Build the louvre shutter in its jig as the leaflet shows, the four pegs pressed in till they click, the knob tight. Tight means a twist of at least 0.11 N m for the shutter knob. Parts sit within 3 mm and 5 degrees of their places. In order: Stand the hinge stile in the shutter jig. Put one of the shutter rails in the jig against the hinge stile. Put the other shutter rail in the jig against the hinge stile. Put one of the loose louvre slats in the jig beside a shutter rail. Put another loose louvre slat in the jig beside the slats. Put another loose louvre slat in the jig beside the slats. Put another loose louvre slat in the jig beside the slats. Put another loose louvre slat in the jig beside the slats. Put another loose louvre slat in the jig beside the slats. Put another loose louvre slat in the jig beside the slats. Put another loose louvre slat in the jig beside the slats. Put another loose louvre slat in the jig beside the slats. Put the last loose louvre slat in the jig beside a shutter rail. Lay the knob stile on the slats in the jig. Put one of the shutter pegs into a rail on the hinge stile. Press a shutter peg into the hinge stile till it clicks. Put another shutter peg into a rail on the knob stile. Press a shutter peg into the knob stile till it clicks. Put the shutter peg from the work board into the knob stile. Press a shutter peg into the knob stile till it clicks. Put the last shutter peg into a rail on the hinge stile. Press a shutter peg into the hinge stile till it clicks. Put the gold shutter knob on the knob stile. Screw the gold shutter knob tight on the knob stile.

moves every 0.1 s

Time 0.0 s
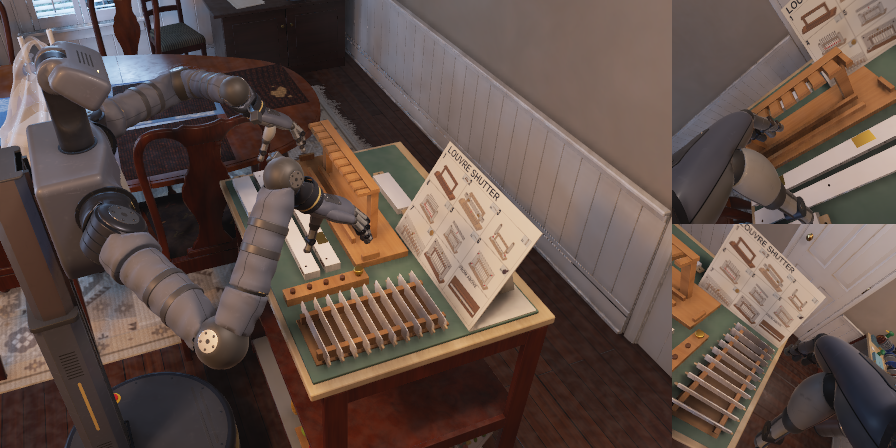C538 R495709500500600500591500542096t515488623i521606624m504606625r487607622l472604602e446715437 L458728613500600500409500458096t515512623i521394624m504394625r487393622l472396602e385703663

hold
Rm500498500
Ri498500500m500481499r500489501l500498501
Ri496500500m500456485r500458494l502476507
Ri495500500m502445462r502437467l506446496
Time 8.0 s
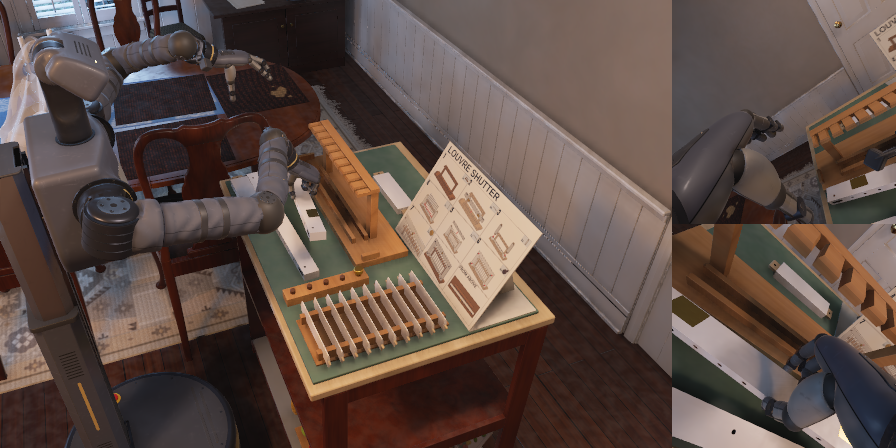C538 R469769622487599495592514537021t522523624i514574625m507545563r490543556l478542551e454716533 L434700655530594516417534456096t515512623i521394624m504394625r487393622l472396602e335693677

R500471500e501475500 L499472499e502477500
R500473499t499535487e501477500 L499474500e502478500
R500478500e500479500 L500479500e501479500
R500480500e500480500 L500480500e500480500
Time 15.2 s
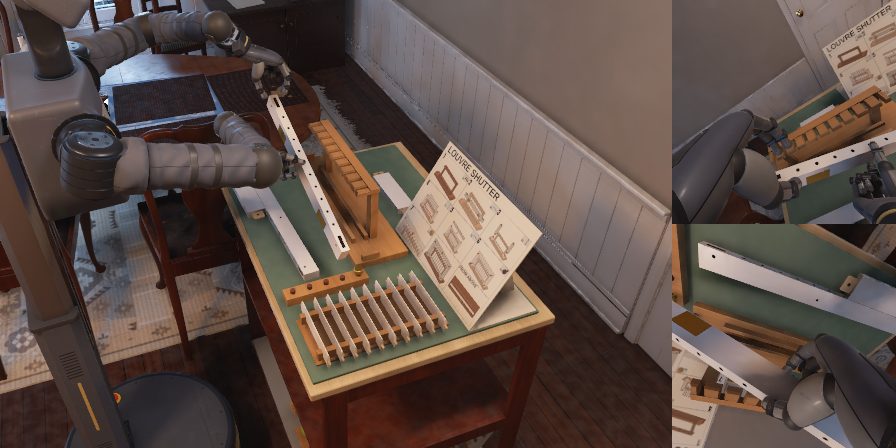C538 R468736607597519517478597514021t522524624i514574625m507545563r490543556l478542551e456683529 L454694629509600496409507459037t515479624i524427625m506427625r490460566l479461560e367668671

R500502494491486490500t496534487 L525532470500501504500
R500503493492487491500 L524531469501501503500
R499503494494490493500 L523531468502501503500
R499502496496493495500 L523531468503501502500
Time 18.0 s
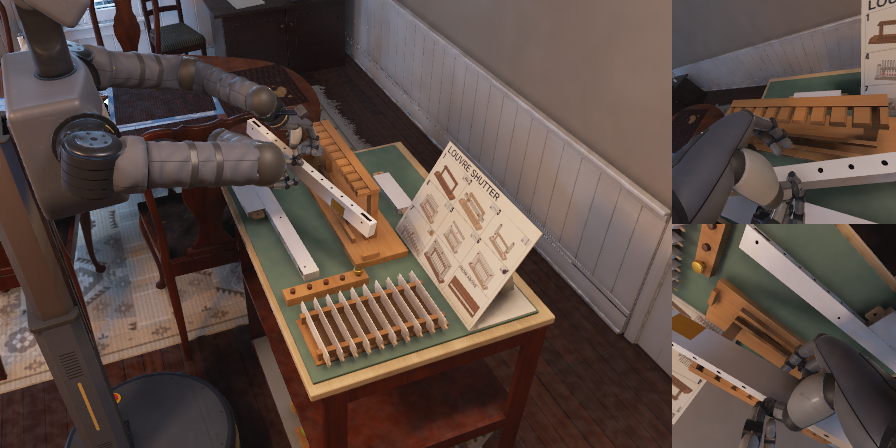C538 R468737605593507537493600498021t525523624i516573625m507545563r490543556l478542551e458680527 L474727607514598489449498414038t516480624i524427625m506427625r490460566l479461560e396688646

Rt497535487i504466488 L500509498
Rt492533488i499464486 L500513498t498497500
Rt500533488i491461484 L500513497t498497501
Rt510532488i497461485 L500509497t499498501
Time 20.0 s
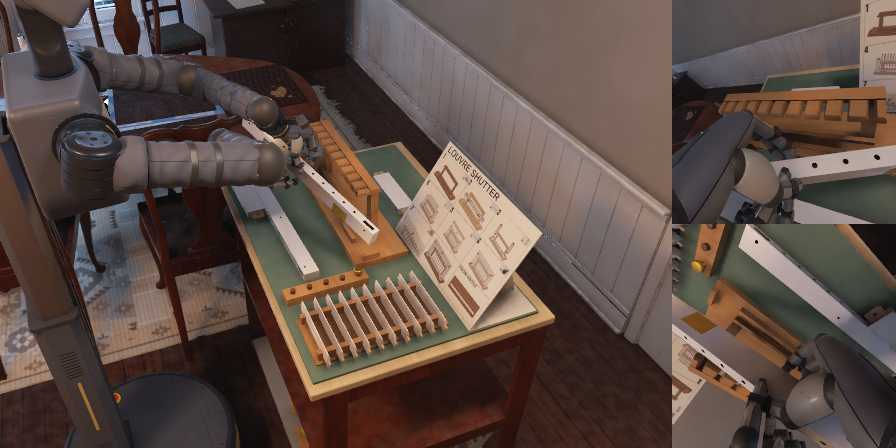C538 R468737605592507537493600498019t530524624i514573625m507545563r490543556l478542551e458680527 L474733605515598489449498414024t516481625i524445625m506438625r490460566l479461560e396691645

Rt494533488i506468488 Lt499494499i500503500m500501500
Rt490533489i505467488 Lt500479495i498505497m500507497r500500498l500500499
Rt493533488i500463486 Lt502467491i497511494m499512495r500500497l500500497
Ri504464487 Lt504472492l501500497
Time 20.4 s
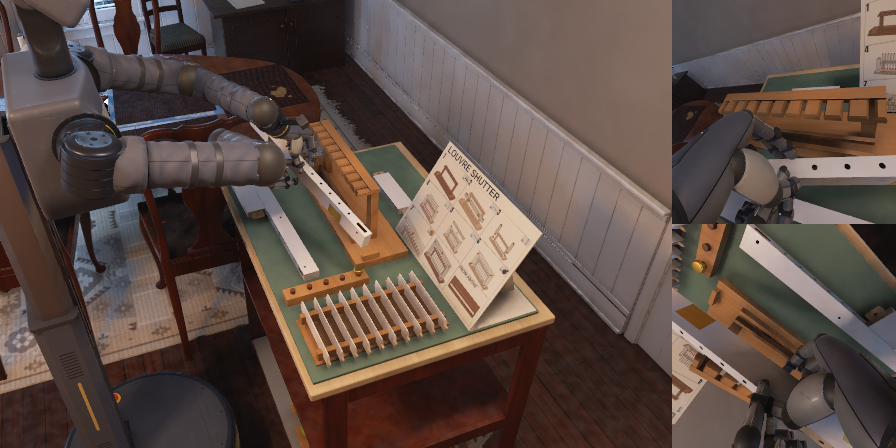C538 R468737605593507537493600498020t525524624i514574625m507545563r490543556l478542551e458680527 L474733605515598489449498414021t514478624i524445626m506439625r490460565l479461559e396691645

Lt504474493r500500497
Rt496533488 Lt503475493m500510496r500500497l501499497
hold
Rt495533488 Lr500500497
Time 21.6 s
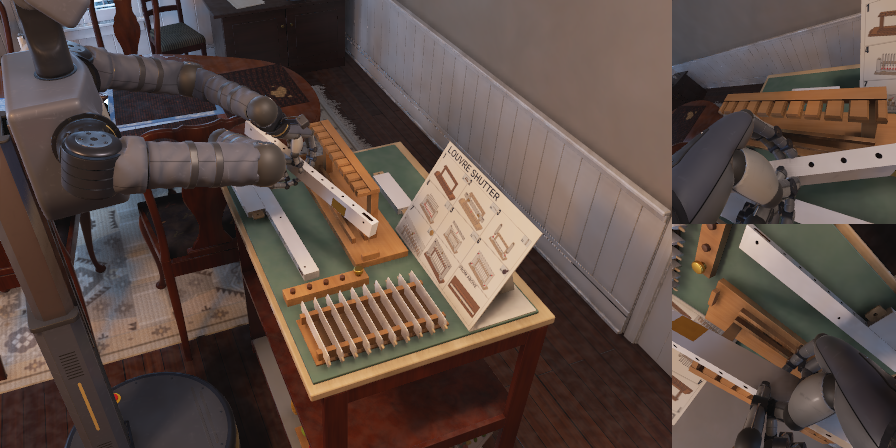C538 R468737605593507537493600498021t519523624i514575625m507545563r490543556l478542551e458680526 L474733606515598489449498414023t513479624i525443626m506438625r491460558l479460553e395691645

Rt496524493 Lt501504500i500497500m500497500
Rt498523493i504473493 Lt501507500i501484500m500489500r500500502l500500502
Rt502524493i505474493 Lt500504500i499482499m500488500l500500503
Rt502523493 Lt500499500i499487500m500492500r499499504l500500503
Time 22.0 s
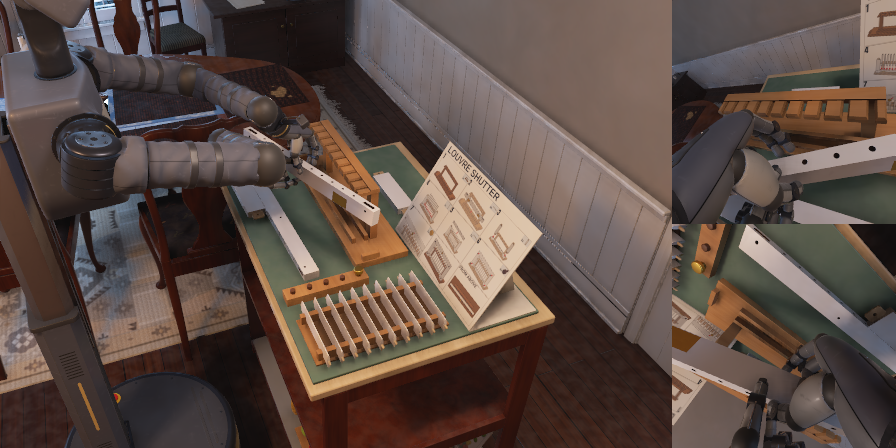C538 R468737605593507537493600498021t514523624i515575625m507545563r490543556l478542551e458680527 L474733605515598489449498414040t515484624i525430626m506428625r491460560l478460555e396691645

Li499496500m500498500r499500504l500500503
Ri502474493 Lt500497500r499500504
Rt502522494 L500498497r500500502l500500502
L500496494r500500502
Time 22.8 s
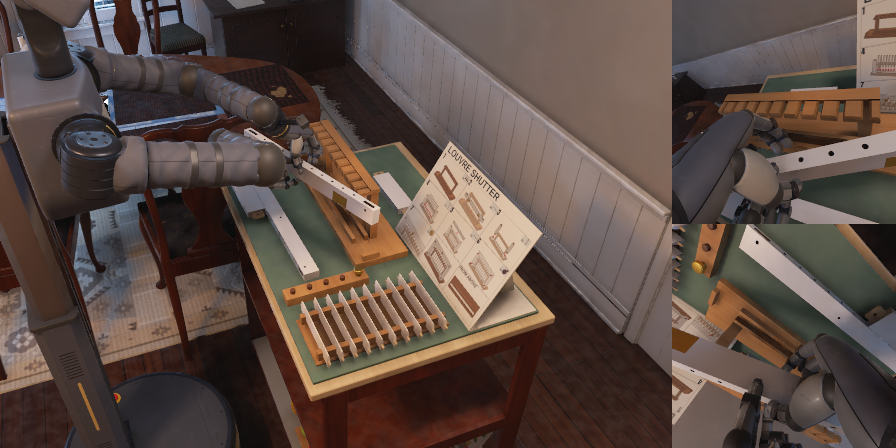C538 R468737605593507537493600498022t514523624i515575625m507545563r490543556l478542551e458680527 L474731603515598489449498414040t515480624i524426626m506426625r490460566l479461559e397691643

L500500500502503501500
L500501499504506502500
L500501499505506503500
L501501499506506503500
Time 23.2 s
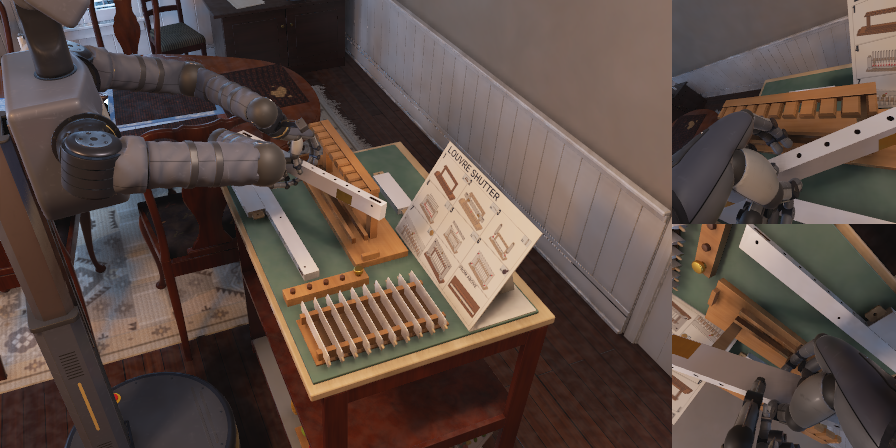C538 R468737605593507537493600498022t514523624i515575625m507545563r490543556l478542551e458680527 L474732604512599493444501417039t515480624i524426626m506426625r490460566l479461559e397690643

L501500499506506503500
L500501499505507503500
L499501499505507503500e503493501
L500501499505506502500
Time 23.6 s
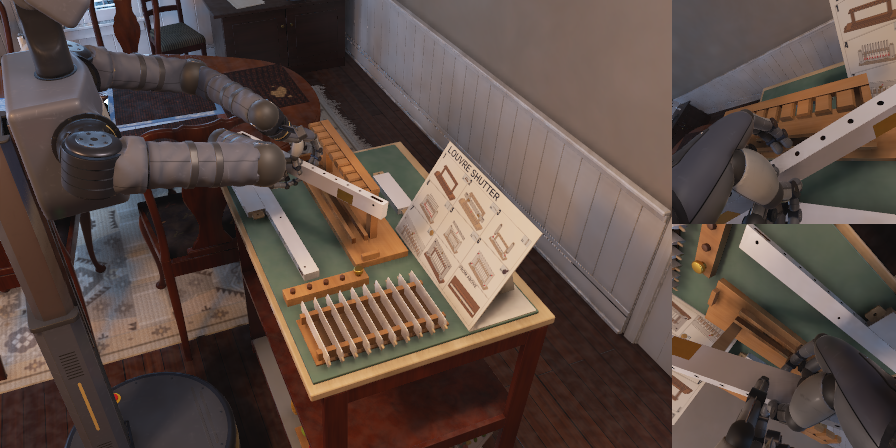C538 R468737605593507537493600498022t514523624i515575625m507545563r490543556l478542551e458680527 L474732603507600500437504423039t515480624i524426626m506426625r490460566l479461559e399687643

L500500499505506502500
L500501499505506503500
L500502499503504502500
L500502499
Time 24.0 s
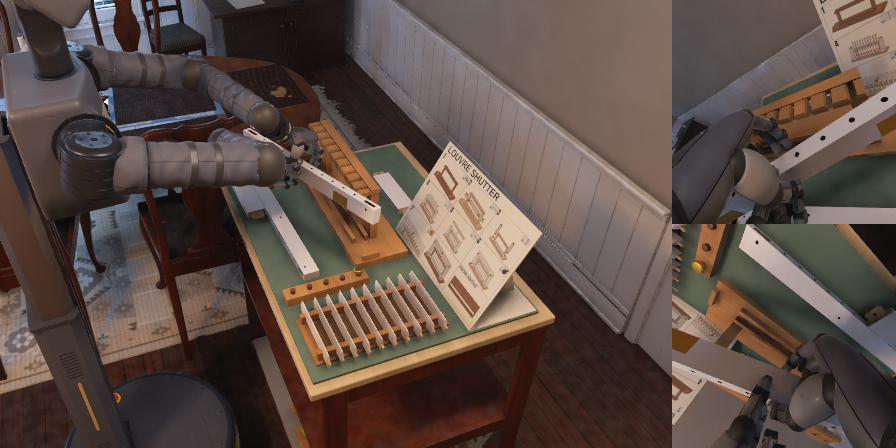C538 R468737605593507537493600498022t514523624i515575625m507545563r490543556l478542551e458680527 L474733603503600506430507429039t515480624i524426626m506426625r490460566l479461559e400686642

L499502500
hold
hold
hold
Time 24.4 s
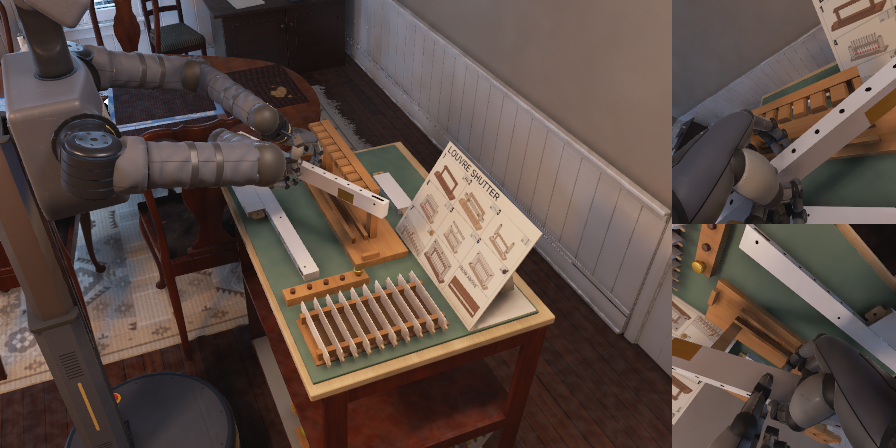C538 R468737605593507537493600498022t514523624i515575625m507545563r490543556l478542551e458680527 L474734603503600506430507429039t515480624i524426626m506426625r490460566l479461559e400686642

Lt500496500i500505500m500504500
Rt503522494i503475493 Lt500495500i500506500m500505500
Lt500495500i500506500m500505500
Lt500496500i500506500m500505500
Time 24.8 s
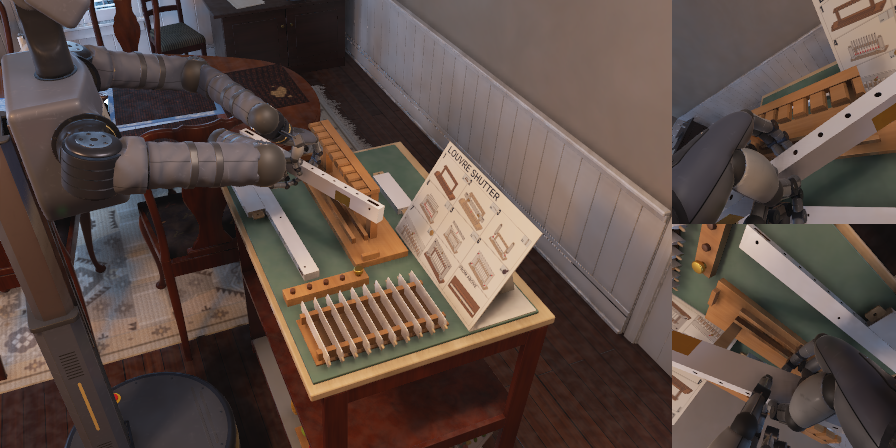C538 R468737605593507537493600498022t515523624i514575625m507545563r490543556l478542551e458680527 L474734603503600506430507429030t515476624i524431626m506431625r490460566l479461559e400686642

Lt500496500i500506500m500505500
Lt500496500i500506500m500505500
Lt500495500i499501500m500505500
Lt500499500i499502500m500501500
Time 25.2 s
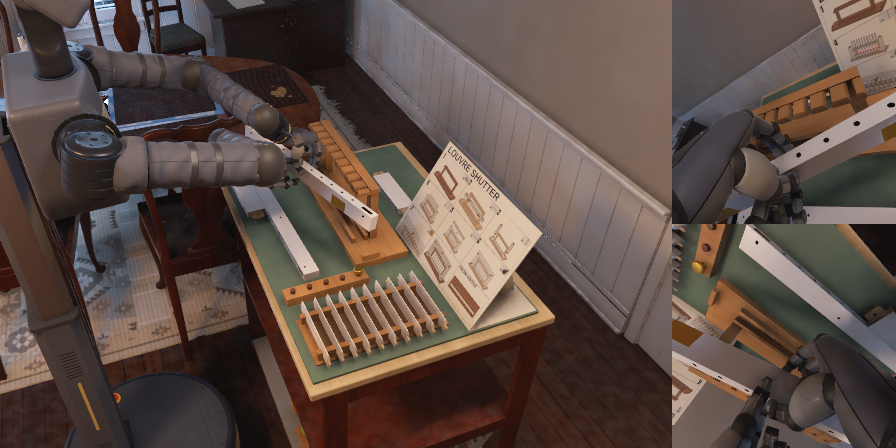C538 R468737605593507537493600498022t516523624i514575625m507545563r490543556l478542551e458680527 L474734603503600506430507429022t515473625i524436626m506435626r490460566l479461559e400686642

Rt499522494 Lt501488497i499507498m500505498r500500499l500500499
Lt502477492i498514495m499511495r500500497l500500498
Lt503470488i498518494m499515493l501500497
Lr500500497
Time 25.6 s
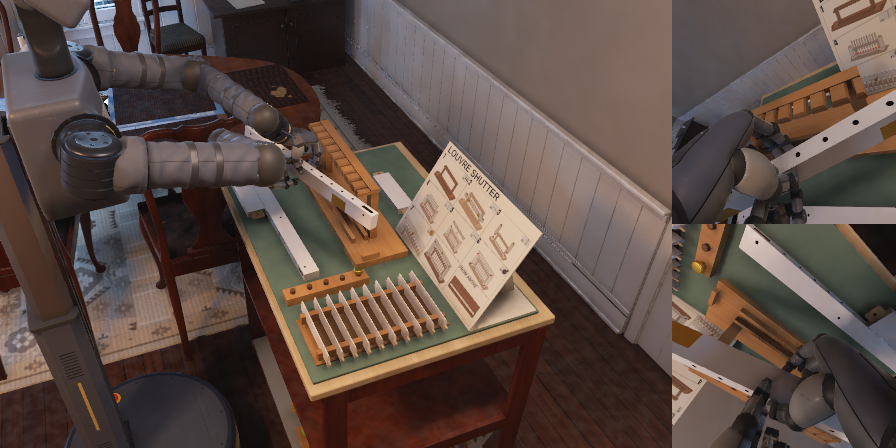C538 R468737605593507537493600498022t516523624i514575625m507545563r490543556l478542551e458680527 L474734603503600506430507429019t515470624i524437626m506436625r490460564l479461557e400686642

Lt504470488i497518494m499516493r500500497l501499498
Lr500500497l500500498
Lr500500497l500500498
Lr500500497l500500498
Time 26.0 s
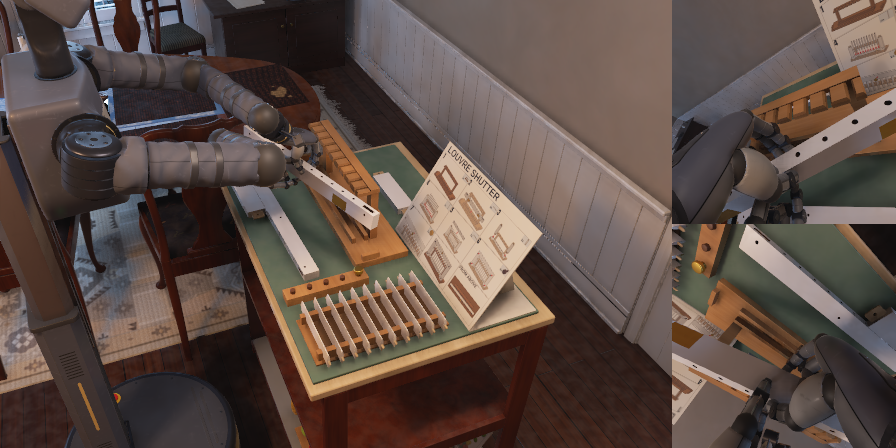C538 R468737605593507537493600498022t516523624i514575625m507545563r490543556l478542551e458680527 L474734603503600506430507429018t515470624i523437626m506437625r490460560l479461554e400686642

hold
Rt499517496i503481496 Lm500515493r500499497l500499498
Rt499506499i501493499
Rt500499500i500501500
Rt500498500i500502500 Lr500499499l500499499
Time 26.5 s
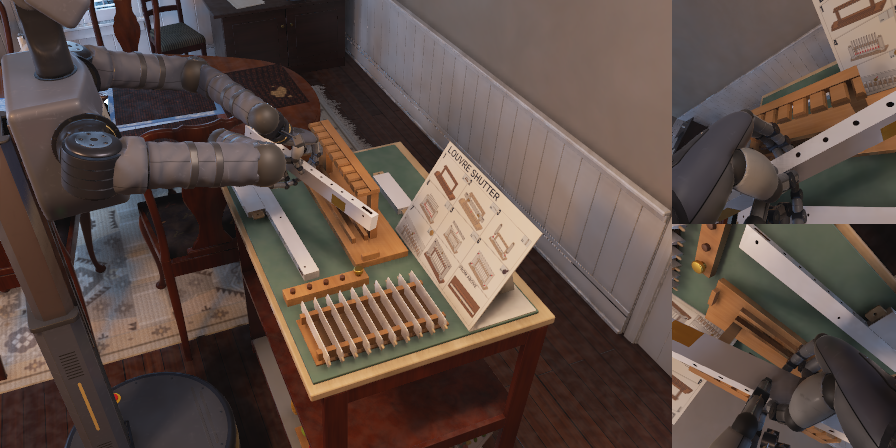C538 R468737605593507537493600498024t516522624i514577625m507545563r490543556l478542551e458680527 L474734603503600506430507429018t515470624i524437626m507437625r490459557l478459552e400686642

Rt500497500i500503500
Rt500496500i500503500
Rt500490500i501507500m500499505r500498504l500499504 Lr499499499
Rm500500506r500499504l500499503
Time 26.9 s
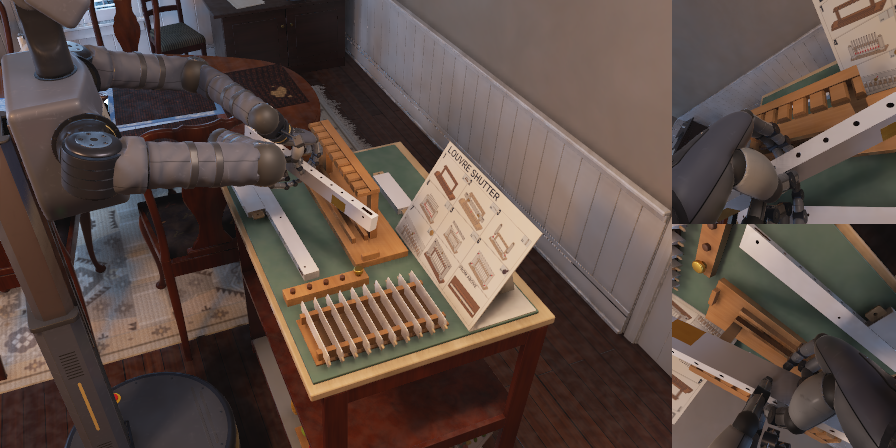C538 R468737605593507537493600498033t516515624i514583625m507544566r490542558l478541553e458680527 L474734603503600506430507429018t514470624i524438626m507437625r490458556l478459551e400686642

Ri501502500m500500506r500498507l501498506
Ri501498500m500500506r500499504l500499503
Rt499500500m500499505r500500503l500500503
Rr500500502l500500502
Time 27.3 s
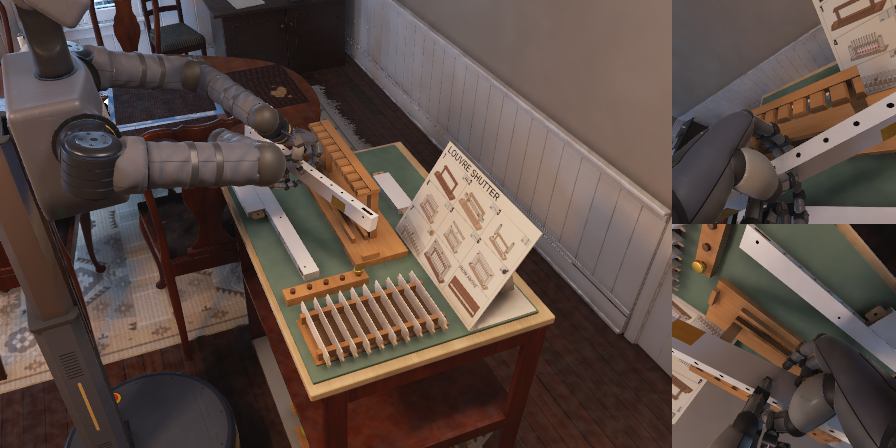C538 R468737605593507537493600498036t515511624i515582625m507543573r490541563l478540557e458680527 L474734603503600506430507429018t514470624i524438626m507437625r490458556l478459551e400686642

R498500500r500500502
R493500497r500500502
R487499495r500500502l501500501
R478498491
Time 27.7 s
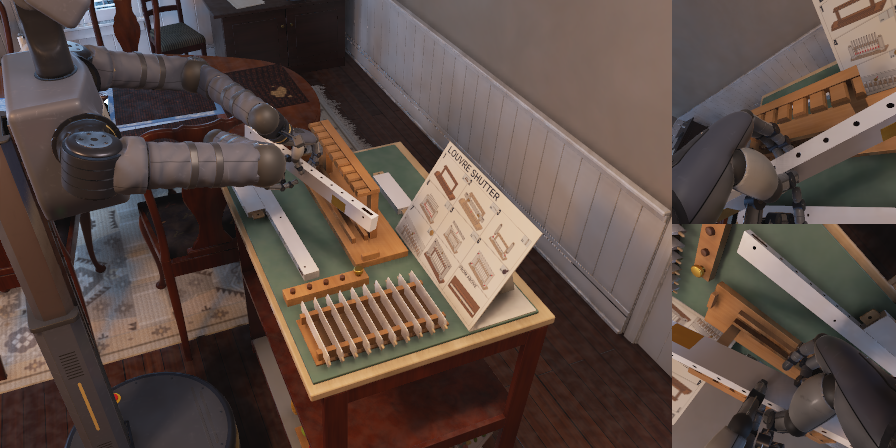C538 R464737603593507537493600498036t515511624i515582625m507543574r490541565l479539559e458681527 L474734603503600506430507429018t514470624i524438626m507437625r490458556l478459551e400686642

R470496488499500501500r500499501
R466492482495498504500
R466487477492496509500m500500501
R473483475493499514500
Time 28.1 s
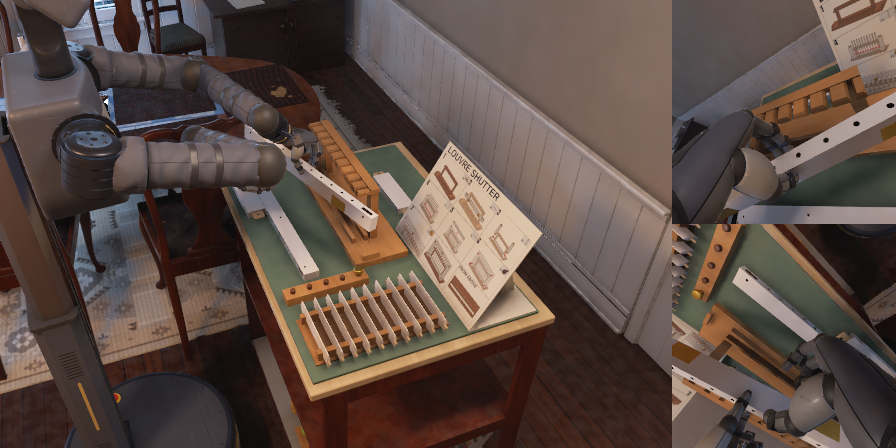C538 R452734596590516540486599491036t515511624i515582625m507543574r490540566l479540559e458681526 L474734604503600506430507429018t514470624i524438626m507437625r490458556l478459551e400686642

R480481476496503517500
R486480478499506518500e509493481
R489480480501508518500e508495480
R491480481502510517500e507497480
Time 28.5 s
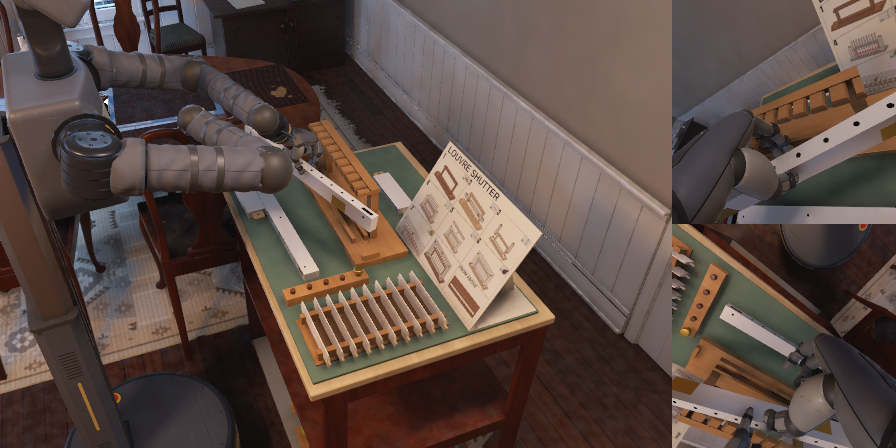C538 R444726585585543532458590491036t515511624i515582625m507543575r490540566l479540559e462678518 L474734603503600506430507429018t514470624i524438626m507437625r490458556l478459551e400686642

R493481481502511517500
R495480481503511516500
R496480481503512515500
R496481482504513514500
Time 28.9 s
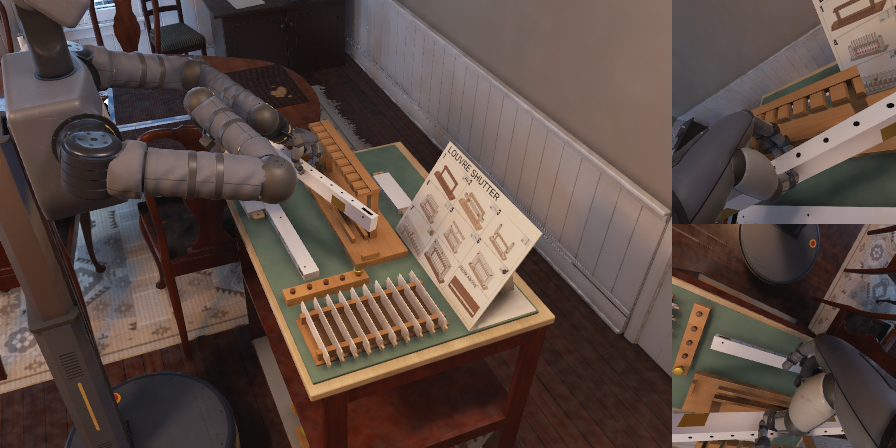C538 R441718577576561520437578503036t515511624i515582625m507543575r490540566l479540559e465677508 L474734603503600506430507429018t514470624i524438626m507437625r490458556l478459551e400686642

R497481482504514513500
R498480482504515512500
R499480483505515512500
R501480483505515511500
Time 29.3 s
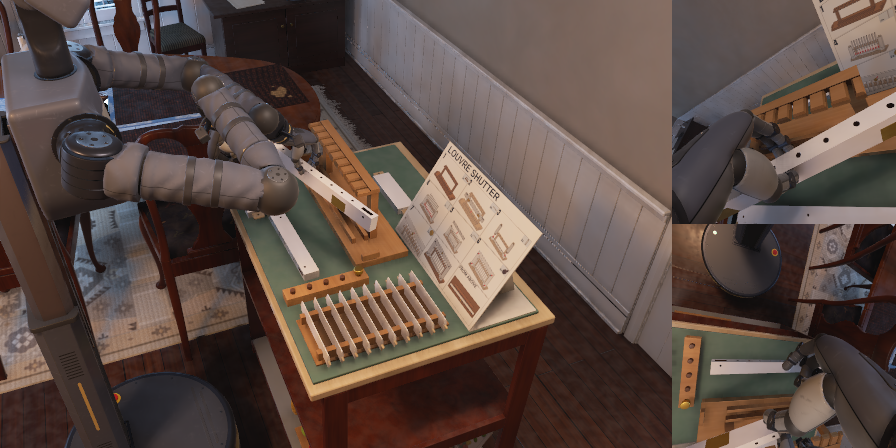C538 R440710569567574509426564524036t515511624i515582625m507543575r490540566l479540559e466677499 L474734604503600506430507429018t514470624i524438626m507437625r490458556l478459551e400686642

R502480483505516510500
R502480483505516509500
R502481484505516508500 L500501501501501499500
R503481484505517508500 L499513507503505494500
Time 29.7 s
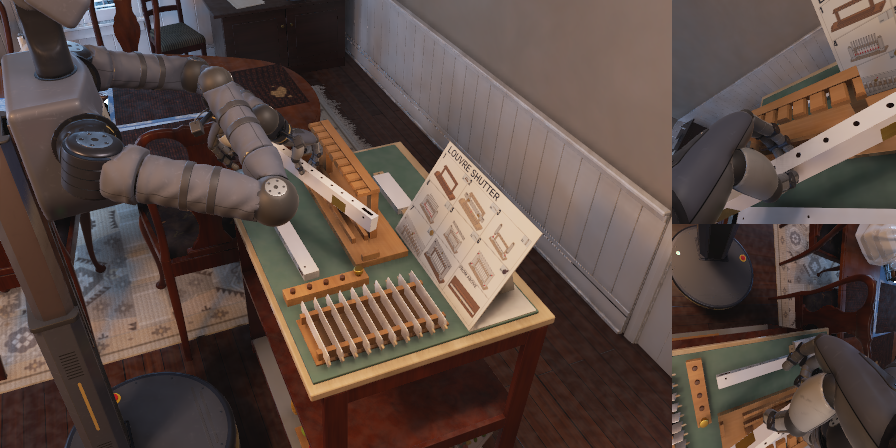C538 R441702561557582500427551546036t515511624i515582625m507543575r490540566l479540559e467676489 L475735604505600508429509430018t515470624i524438626m507437625r490458556l478459551e400686642

R504481484505518507500 L499526514505510489500
R504481485505518506500 L499535521507512487500
R505480486505518505500 L500536525508512486500e476512518
R506480486505518505500 L501534527507511486500e476510517
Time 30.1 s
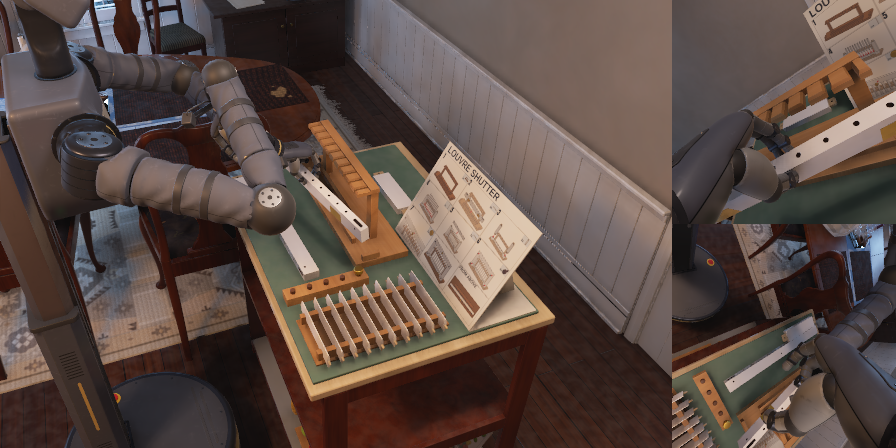C538 R443694554548587493439540568036t515511624i515582625m507543575r490540566l479540559e466674479 L475749614526595516422530445018t515471624i523438626m507437625r490458556l478459551e390692649

R507481485505518504500 L503531528506511485500e475511515
R508482485505518504500 L506529530505512485500
R509482485505518503500 L507528531505512486500
R509482486505519502500 L510525526503510488500
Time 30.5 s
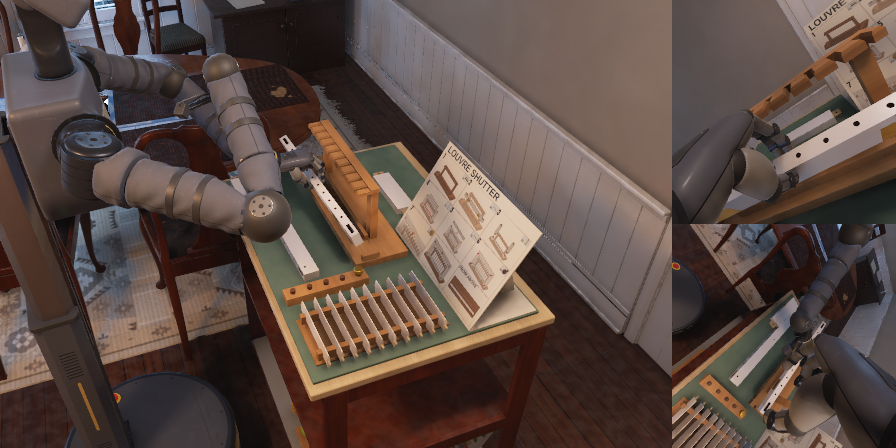C538 R447686548541591487458531585036t515511624i515582625m507543575r490540566l479540559e465670470 L479762626547587517422549462018t515471624i523438626m507437625r490458556l478459551e380697654

R510482487505519502500 L512520519502508491500
R512483487505518501500 L509510510501505495500
R513483486505518501500
R513484486504519500500 L500499499
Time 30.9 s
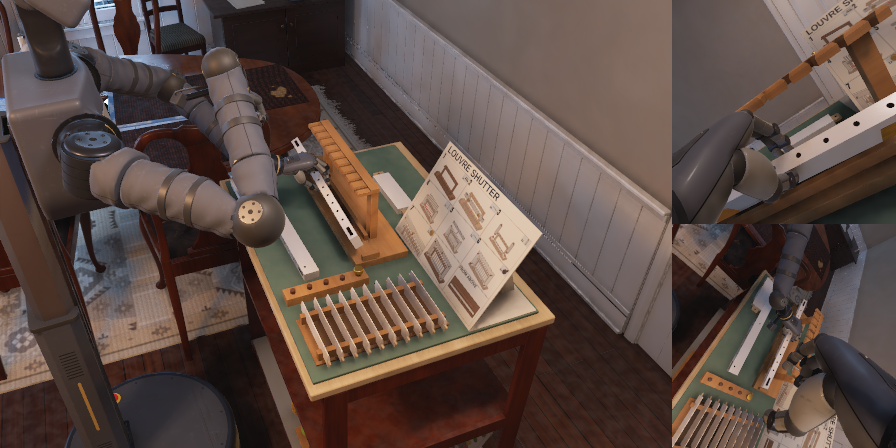C538 R451679543535592484479524595036t515511624i515582625m507543575r490540566l479540559e463667463 L482766630553584514423555467018t515471624i523438626m507437625r490458556l478459551e378700653

R513484487504519499500 L499499500
R514484488505519499500
R516485489505519498500
R518486489505519498500
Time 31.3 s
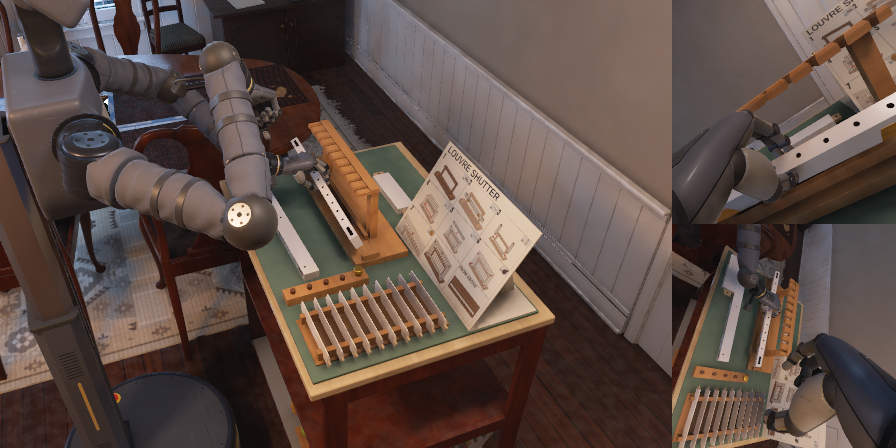C538 R458672537531593481511516598036t515511624i515582625m507543575r490540566l479540559e461663457 L482766630553584515423555467018t515471624i523438626m507437625r490458556l478459551e378700653

R519487488505518497500
R520488488505518497500
R521488489505518496500
R523490490506518495500
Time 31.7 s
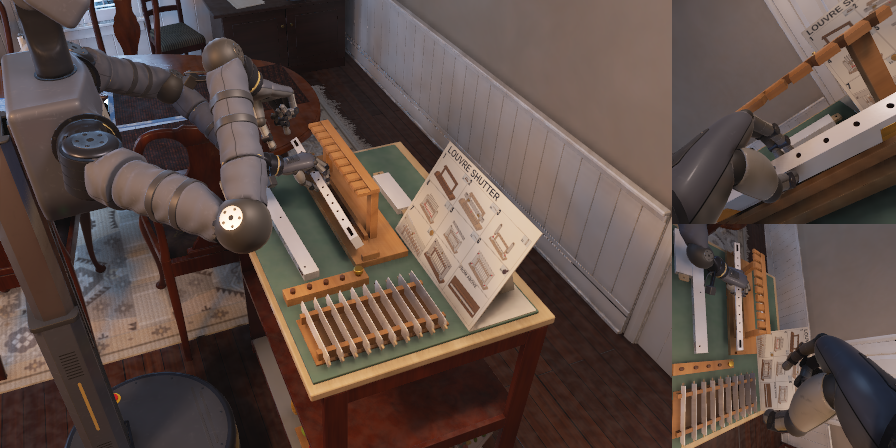C538 R468667532530593480538507592036t515511624i515582625m507543575r490540566l479540559e459661453 L482766630553584515423555467018t515471624i523438626m507437625r490458556l478459551e378700653

R525492491507517495500
R527495491507517494500
R528497491508517494500
R527500491510516494500
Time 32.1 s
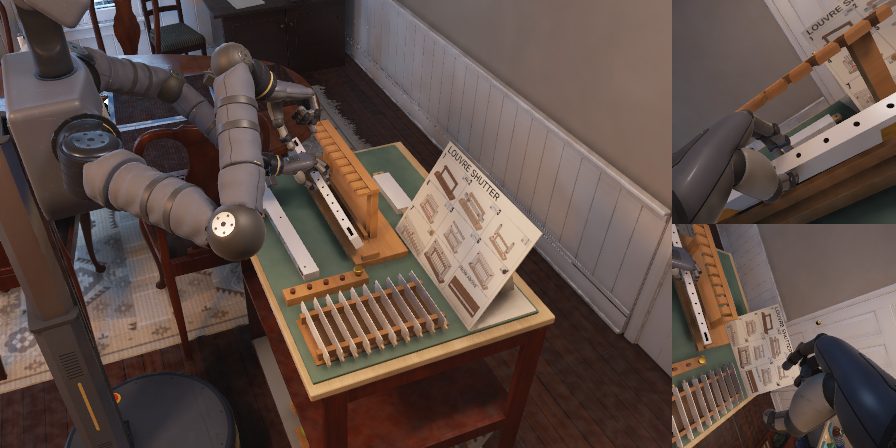C538 R480665529532593484560493579036t515511624i515582625m507543575r490540566l479540559e456662449 L482766630553584515423555467018t515471624i523438626m507437625r490458556l478459551e378700653

R527503492511515494500
R525506494512514495500
R522508495513513496500
R517509495514512497500
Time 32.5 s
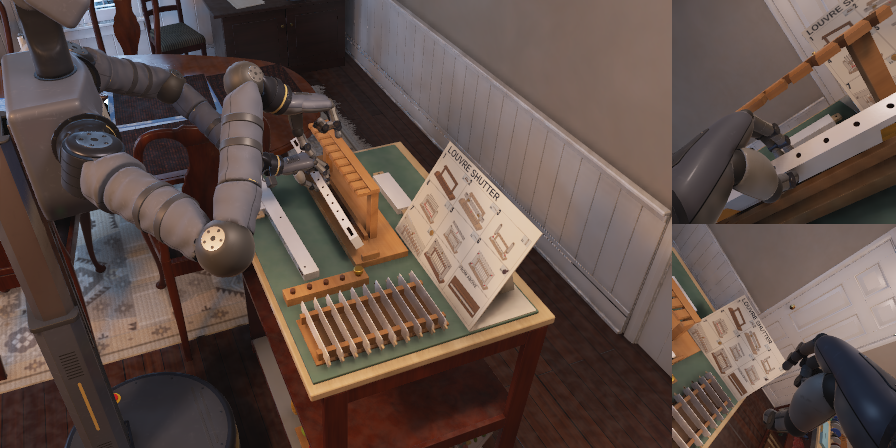C538 R491668527536593494574476562036t515511624i515582625m507543575r490540566l479540559e452665443 L482766630553584515423555467018t515471624i523438626m507437625r490458556l478459551e378700653

R513510496515512499500
R509509497515512502500
R506509498515512503500
R503507499512510503500e494501494
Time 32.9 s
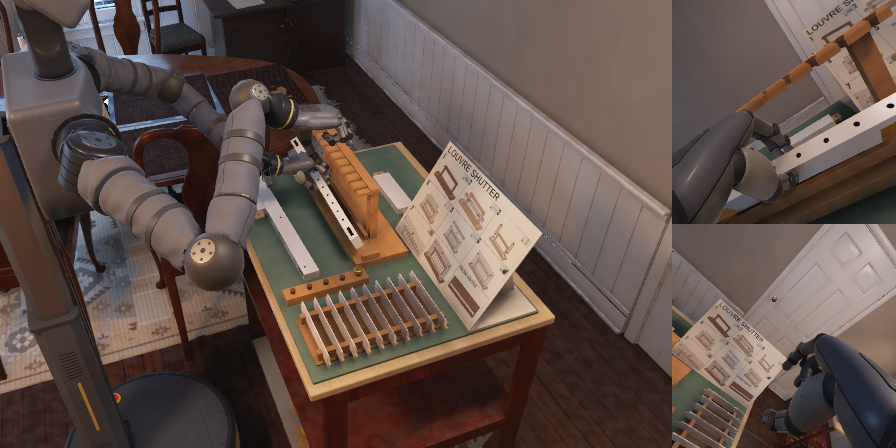C538 R494672526533594509585467541036t515511624i515582625m507543575r490540566l479540559e448668439 L482766630553584515423555467018t515471624i523438626m507437625r490458556l478459551e378700653

R501505499509507502500
hold
R499501500501501501500
hold
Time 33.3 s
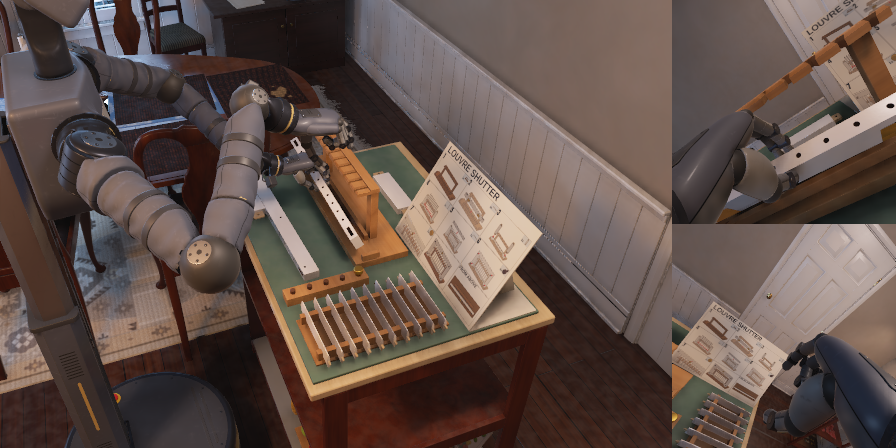C538 R494673526532594513587466535036t515511624i515582625m507543575r490540566l479540559e447668437 L482766630553584515423555467018t515471624i523438626m507437625r490458556l478459551e378700653

hold
hold
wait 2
L499498500
hold
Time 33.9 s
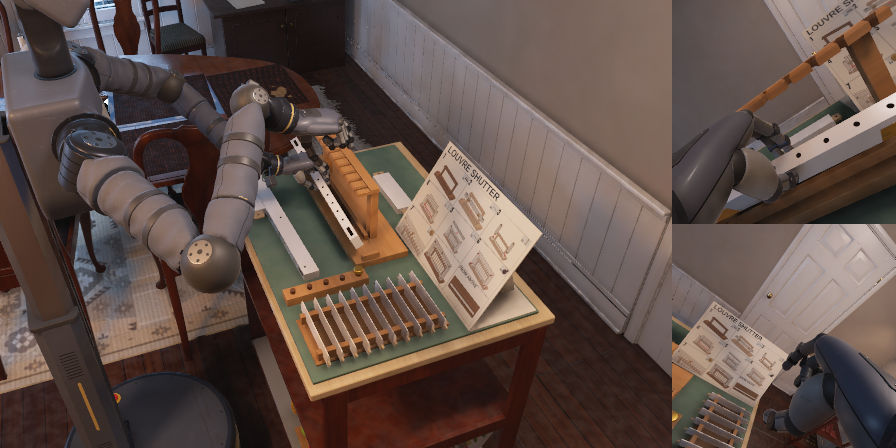C538 R494673526531594512587466535036t515511624i515582625m507543575r490540566l479540559e447668438 L482766630553584515423555467018t515471624i523438626m507437625r490458556l478459551e378700653

hold
hold
L504502502i498516494m499514494r500499500
L509506504500500501500
L512508506499500502500e510499494
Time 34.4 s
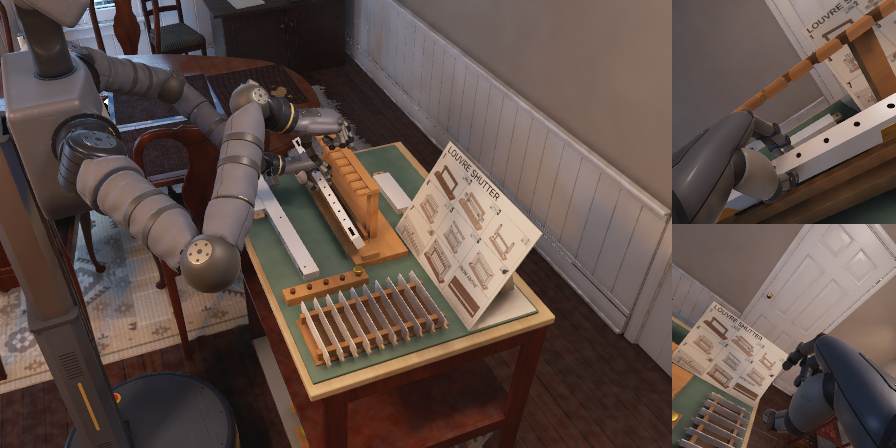C538 R494673526531594512587466535036t515511624i515582625m507543575r490540566l479540559e447668438 L484767631552584515423554467018t515471624i524438626m507437625r490458556l478459551e379701652

L512507506
L512505505499500501500
L511505504499500502500
L508504503499500503500
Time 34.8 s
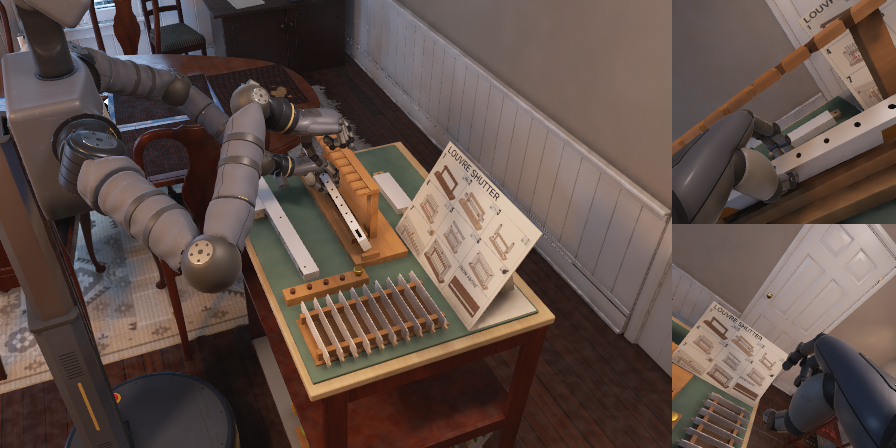C538 R495673526531594512587466535036t515511624i515582625m507543575r490540566l479540559e447669438 L489770633550586513421551466018t515471624i524438626m507437625r490457556l478459551e383701649

L504503502499500504500
L503501499498500505500
L503500498498499505500
L502501499497500506500
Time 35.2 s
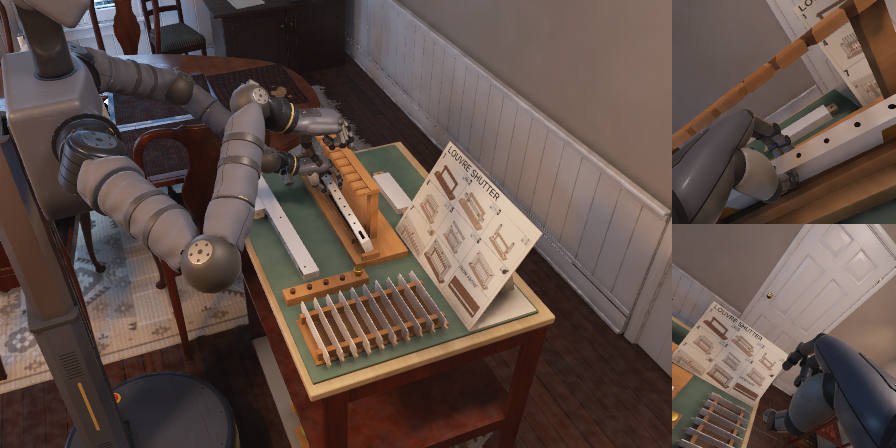C538 R494673526531594512587466535036t515511624i515582625m507543575r490540566l479540559e447669438 L491772633545589511418546465018t515471624i524438626m507437625r490457556l478459551e386699648

L500501500496500507500
L499500500496500508500
L499499500496500509500
L502499501496500511500e514481499
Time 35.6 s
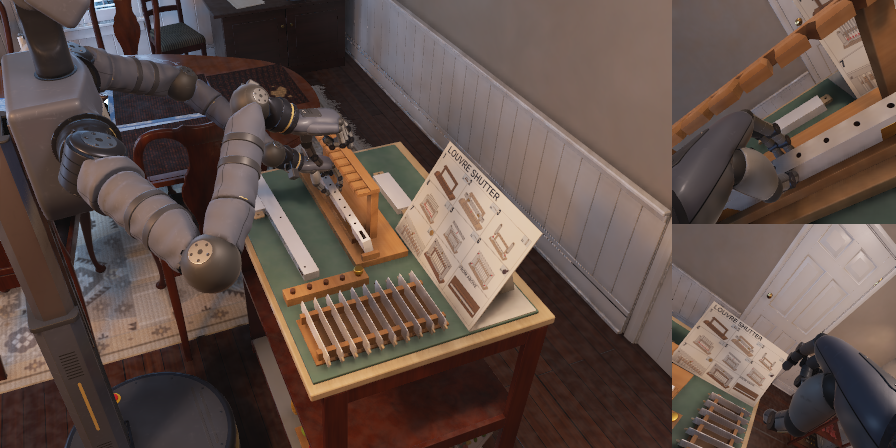C538 R494673526531594512587466536036t515511624i515582625m507543575r490540566l479540559e447669438 L491773633535593506414535462018t515471624i524438626m507437625r490457556l478459551e389695649

L504500502496500512500
L504501502496500511500
L504501501497500509500
L503501501498500506500
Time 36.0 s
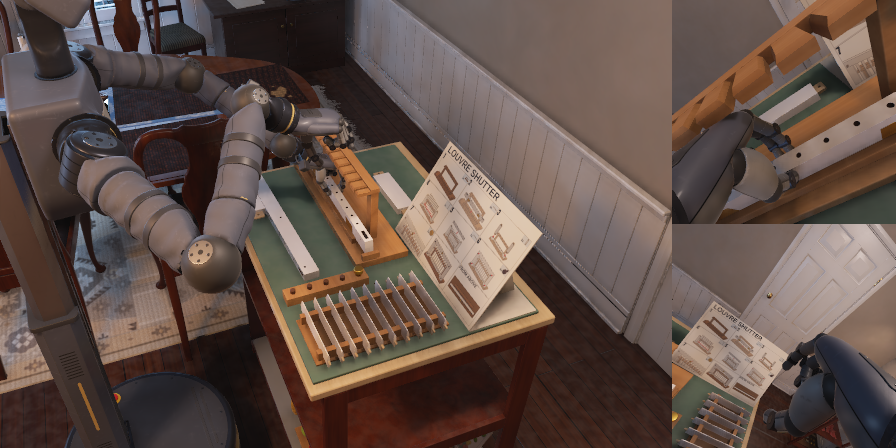C538 R495673526531594512587466535036t515511624i515582625m507543575r490540566l479540559e447669438 L492774634518598500410517460018t515471624i524438626m507437625r490457556l478459551e395689646

L502502501
L500501501499500501500
hold
hold
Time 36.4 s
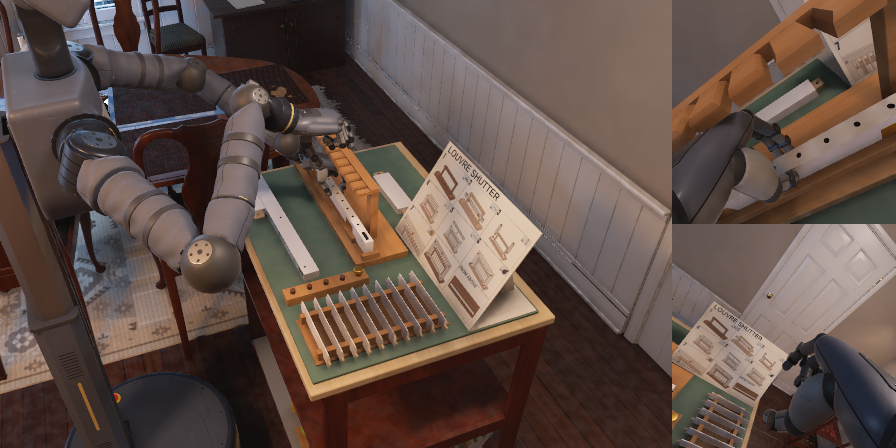C538 R494673526531594512587466535036t515511624i515582625m507543575r490540566l479540559e447669438 L492774634516599498409513460018t515471624i524438626m507437625r490457556l478459551e396688645

hold
L500502500
L500505500t505469487
L500506500
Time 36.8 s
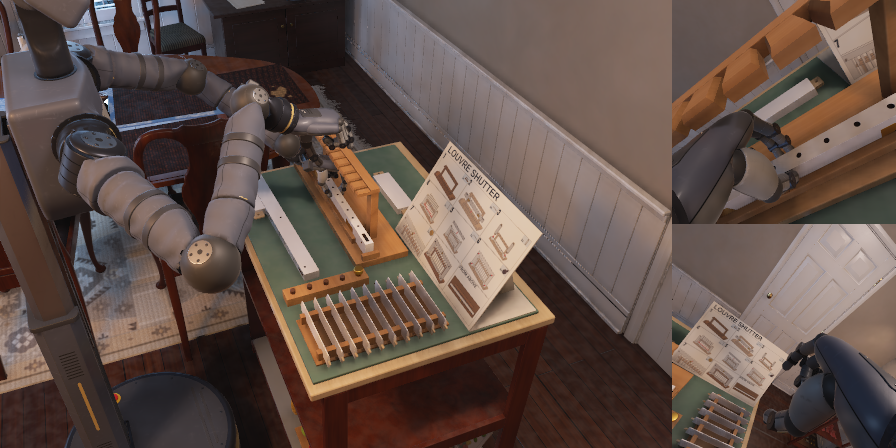C538 R494673526531594512587466535036t515511624i515582625m507543575r490540566l479540559e447669438 L492776634515599498409513460018t515471624i524438626m507437625r490457556l478459551e397689644

L500505500
hold
L500500500
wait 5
L500501500
hold
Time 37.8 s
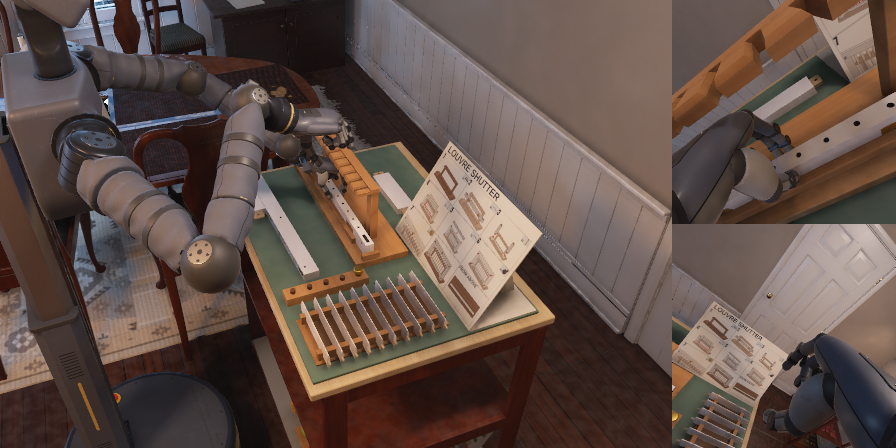C538 R494673526531594512587466535036t515511624i515582625m507543575r490540566l479540559e447669438 L493777634516599498409514460018t515471624i524438626m507437625r490457556l478459551e397690644

hold
Lt502484495i499508497m499507497
Lt500501500i500501500m500501500
Lt500502500i500499500m500499500
Lt500502500i500497500m500497500
Lt500503500i500496500m500496500
